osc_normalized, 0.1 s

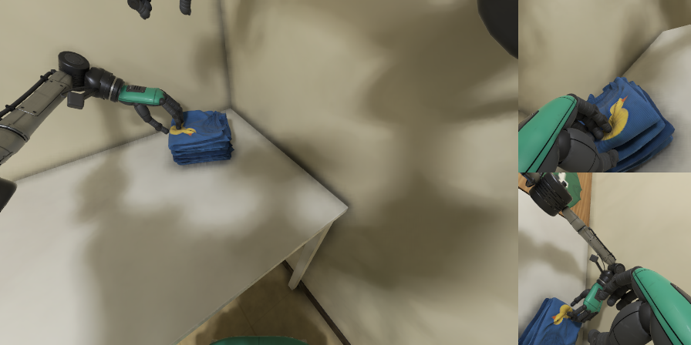R 559 139 365, 29 3 -96, -12 99 0, 43, tips 15 18 124, 21 76 126, 4 76 126, -13 76 122, -28 78 110. L 661 252 84, 6 -28 -96, -21 93 -29, 23, tips 15 -28 124, 21 -67 125, 4 -66 125, -13 -66 122, -27 -68 109. Base. Head 0 34. Camera 184 0 409, 68 0 -74, 0 -100 0

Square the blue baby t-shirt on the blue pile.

[0.000, 0.000, 0.000, 0.000, 0.000, 0.000, 0.10, 0.000, 0.000, 0.000, 0.000, 0.000, 0.000, 0.000, 0.000, 0.000, 0.000, 0.000, 0.000, 0.000, 0.000, 0.000, -0.002, 0.006, 0.005, 0.000, 0.000, 0.000, 0.31, 0.000, 0.010, 0.000, 0.000, 0.000, 0.000, 0.000, 0.000, 0.000, 0.000, -0.008, 0.001, 0.000, 0.000, 0.000, 0.000, 0.000, 0.000, 0.000, 0.000]
